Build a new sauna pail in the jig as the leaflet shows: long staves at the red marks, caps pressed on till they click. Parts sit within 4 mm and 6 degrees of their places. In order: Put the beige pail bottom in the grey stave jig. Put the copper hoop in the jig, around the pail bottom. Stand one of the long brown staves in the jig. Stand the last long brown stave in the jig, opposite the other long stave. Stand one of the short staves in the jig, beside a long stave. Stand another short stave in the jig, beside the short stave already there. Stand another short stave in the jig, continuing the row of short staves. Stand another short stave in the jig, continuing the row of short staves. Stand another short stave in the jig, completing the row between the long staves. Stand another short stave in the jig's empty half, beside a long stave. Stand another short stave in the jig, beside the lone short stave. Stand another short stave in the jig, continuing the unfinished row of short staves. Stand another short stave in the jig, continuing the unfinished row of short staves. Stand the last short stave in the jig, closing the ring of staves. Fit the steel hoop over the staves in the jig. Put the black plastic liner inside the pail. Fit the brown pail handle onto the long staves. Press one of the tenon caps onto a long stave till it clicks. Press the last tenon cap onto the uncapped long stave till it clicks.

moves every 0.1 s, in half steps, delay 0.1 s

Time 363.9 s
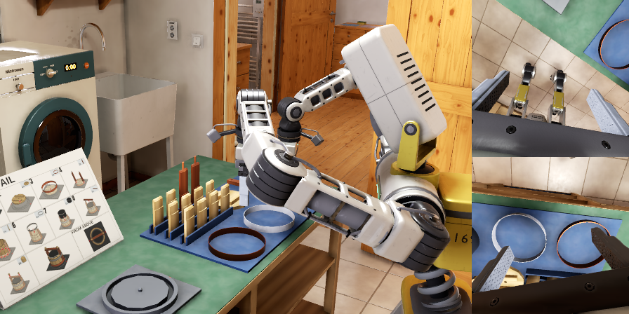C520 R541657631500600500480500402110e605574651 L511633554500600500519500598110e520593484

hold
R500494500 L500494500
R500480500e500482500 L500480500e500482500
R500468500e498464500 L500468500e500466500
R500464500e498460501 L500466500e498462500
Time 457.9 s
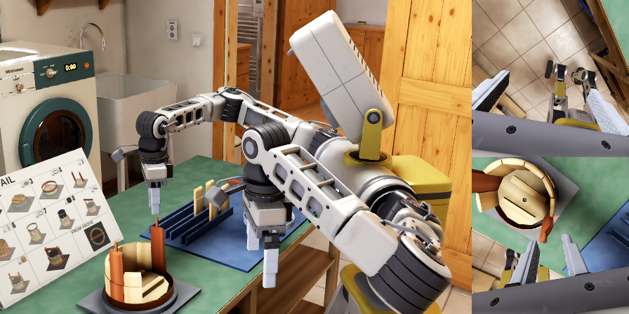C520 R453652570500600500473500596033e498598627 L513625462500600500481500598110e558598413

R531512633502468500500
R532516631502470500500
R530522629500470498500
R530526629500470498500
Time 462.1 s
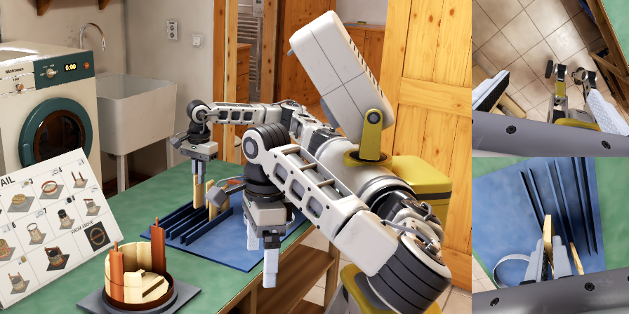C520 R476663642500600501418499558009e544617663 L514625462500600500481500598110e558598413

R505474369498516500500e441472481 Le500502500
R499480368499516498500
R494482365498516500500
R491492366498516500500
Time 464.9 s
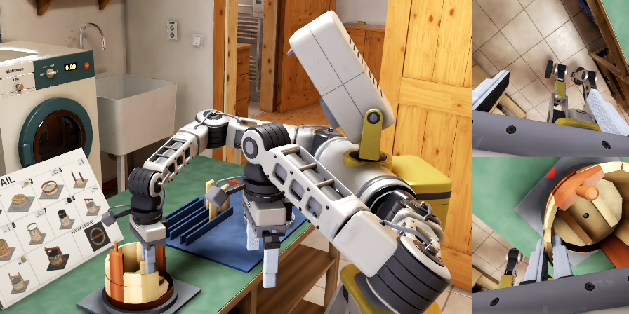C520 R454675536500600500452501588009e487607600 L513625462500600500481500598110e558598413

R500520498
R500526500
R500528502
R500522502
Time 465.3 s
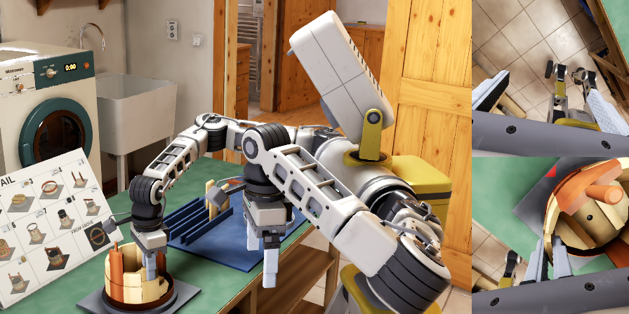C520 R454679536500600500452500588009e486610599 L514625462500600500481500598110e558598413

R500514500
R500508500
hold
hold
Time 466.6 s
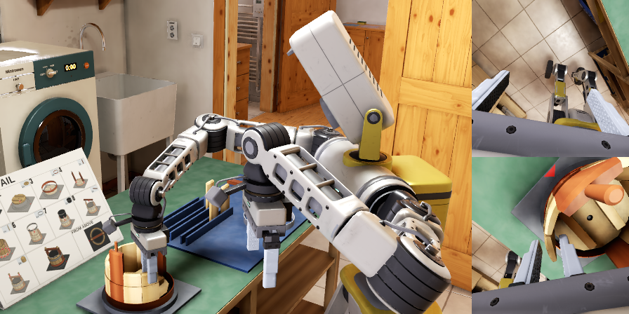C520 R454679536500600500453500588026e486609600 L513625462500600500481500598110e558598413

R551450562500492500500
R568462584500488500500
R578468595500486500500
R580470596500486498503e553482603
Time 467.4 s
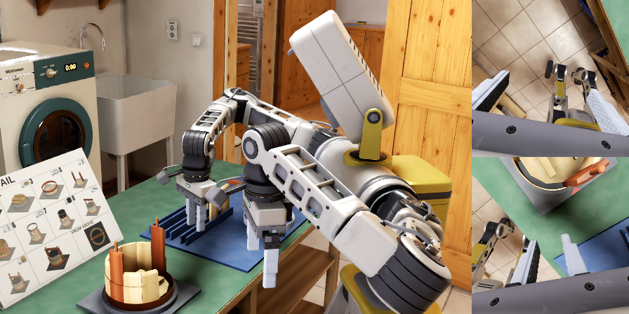C520 R481661569499600500438500579032e504601638 L514625462500600500481500598110e558598413

R547492619500484498500
R537500620500484498503
R522508623502484499500
R511516626502484499500
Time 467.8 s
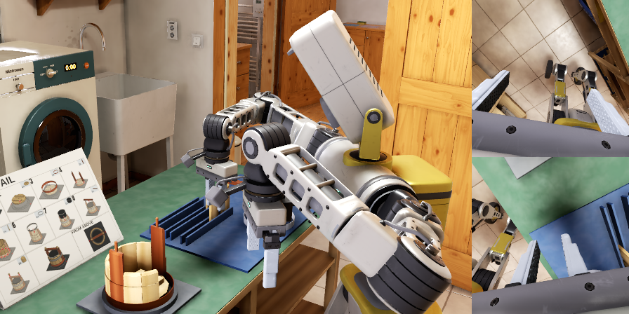C520 R491659594499600499429500571033e527609657 L514625462500600500481500598110e558598413

R500524626502486499500
R490528625502486499500
R484530624500486498500e564532507
R482532623500486500500e552528505
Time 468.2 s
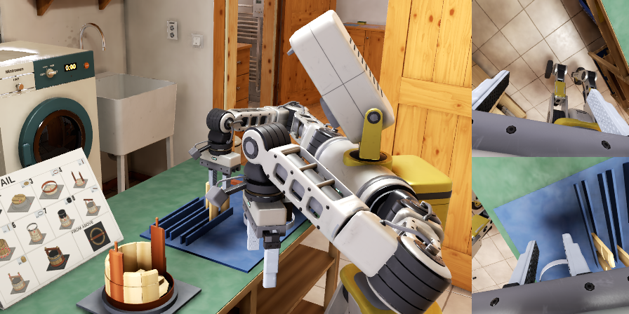C520 R492663621500600500422500563035e548618664 L514625462500600500481500598110e558598413

R481532619502486500500e538516503
R483530611502486500500e527512500
R487524587502490500500
R490516559502494500500
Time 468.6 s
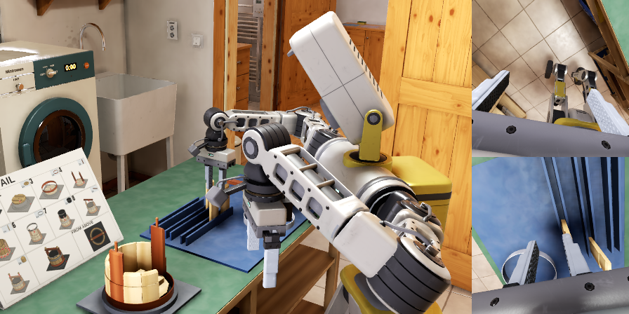C520 R488669646500600499416501554035e557623665 L514625462500600500481500598110e558598413

R494510532
hold
R500500502
hold
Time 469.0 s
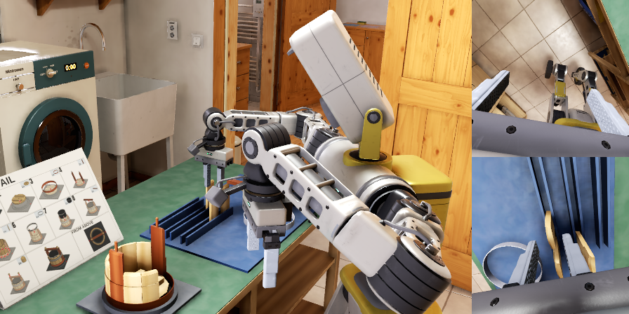C520 R487672654500600500414500552035e558623665 L514625462500600500481500598110e558598413

R500504502
R500522500
R502542500
R502550500
R501548502
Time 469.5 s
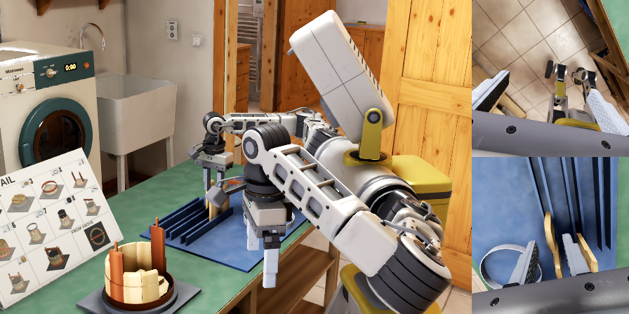C520 R487676654500600500415500552035e558623665 L514625462500600500481500598110e558598413

R500528500502498500500
R500510500502498500465
hold
hold
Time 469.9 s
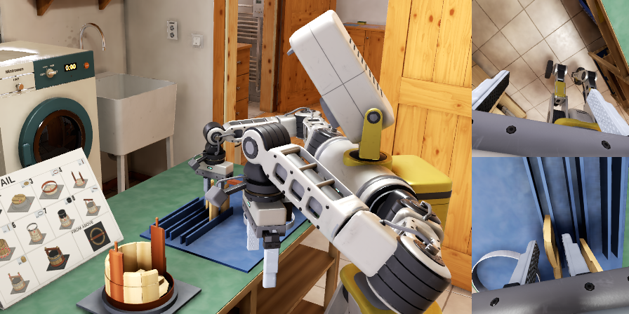C520 R487683654500600501414500551020e558622665 L514625462500600500481500598110e558598413

hold
R500496500
R500478500
R498456500
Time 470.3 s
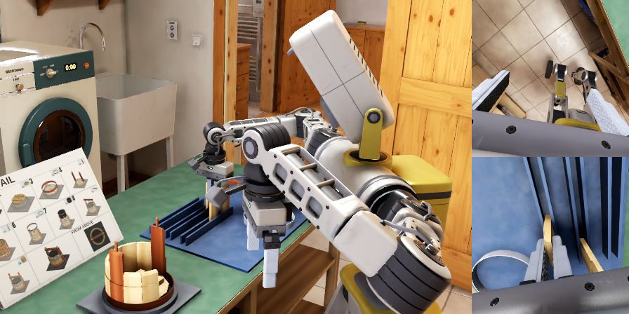C520 R487683654500600501414500551009e558623665 L514625462500600500481500598110e558598413

R498434493
R496426481e490502500
R489450442e471494499
R481478401e451484496
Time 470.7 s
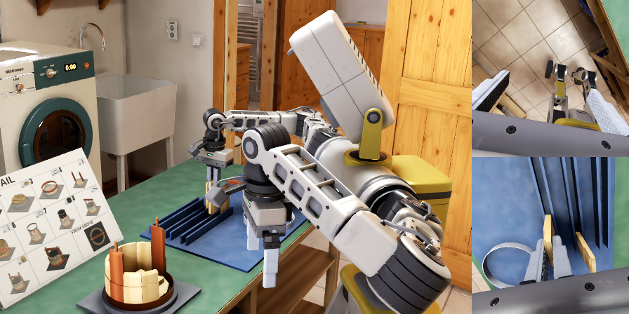C520 R487672653500600501414499551009e558623665 L514625462500600500481500598110e558598413

R476492377
R475494373
R478496371
R476496371
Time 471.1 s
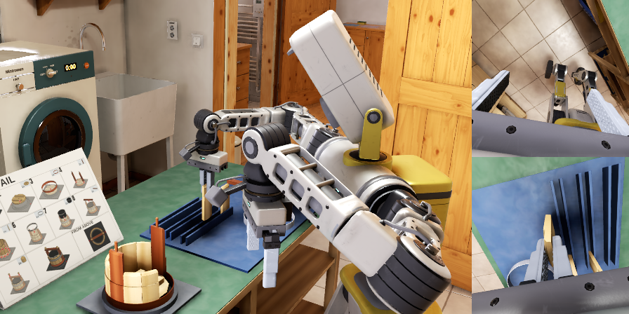C520 R482667628500600502414499551009e544617663 L514625462500600500481500598110e558598413

R476496371
R476494371e401460449
R476494371e402458437
R473494372498502500500
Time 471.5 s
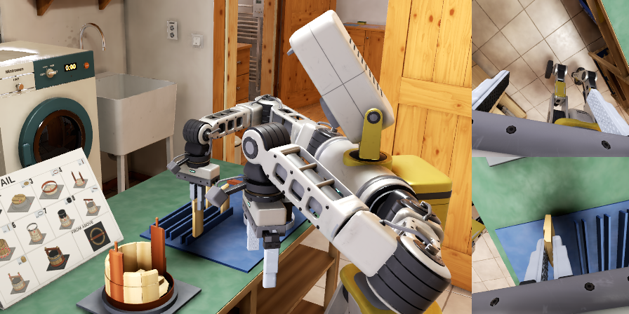C520 R477666600500600501414499551009e523609655 L514625462500600500481500598110e558598413

R474496370
R476494371
R476494371
R475496373498500501500e436482392
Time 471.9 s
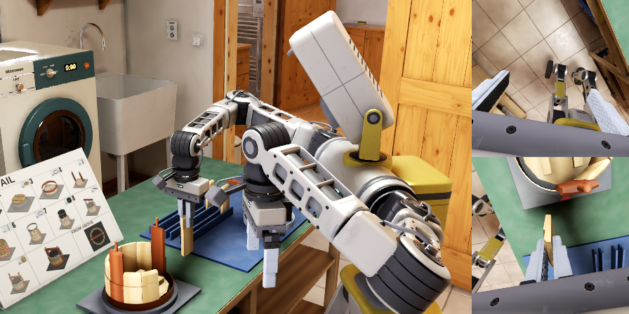C520 R472664572501600501415500552009e503603636 L513625462500600500481500598110e558598413

R475496375
R478500386
R484518422
R491530461
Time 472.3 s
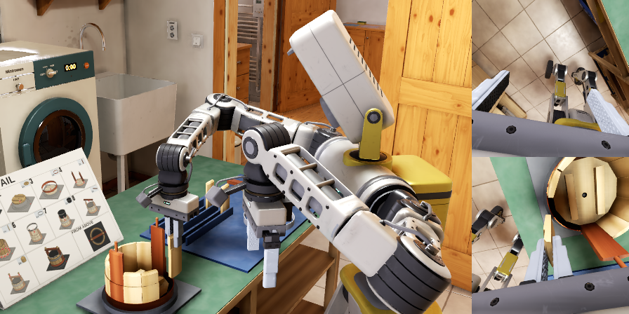C520 R468663548501600501415500552009e491600612 L514625462500600500481500598110e558598413

R495524486
hold
hold
hold
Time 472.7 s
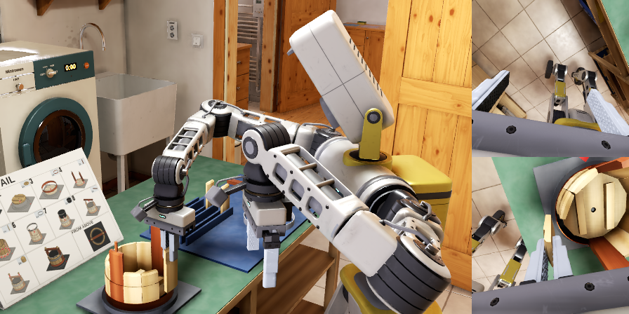C520 R466668540500600500415500552009e489603607 L514625462500600500481500598110e558598413

hold
hold
R500500502
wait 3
R485502511
R471506518
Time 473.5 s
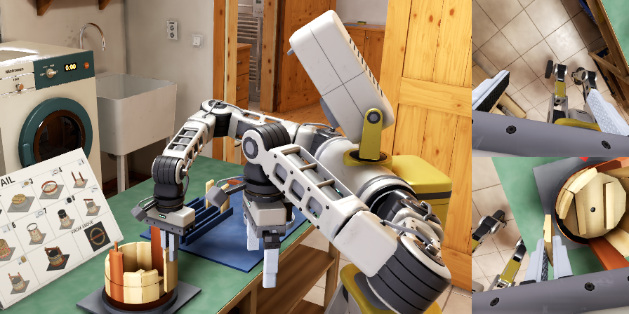C520 R466668540500600500414500552009e489603608 L514625462500600500481500598110e558598413

R473512516
R486518509
R495524503
R498526500
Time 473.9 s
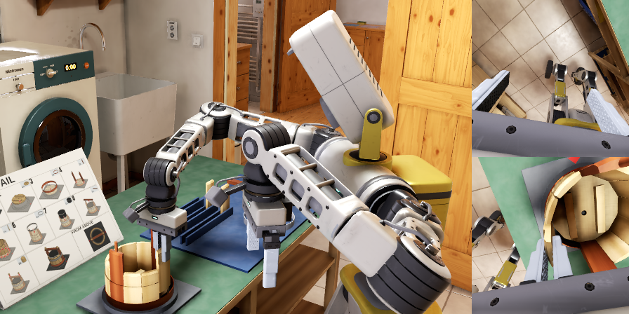C520 R461671543500600500415500552009e489604609 L514625462500600500481500598110e558598413

R500520498
R503512497
R504514499
R502520500
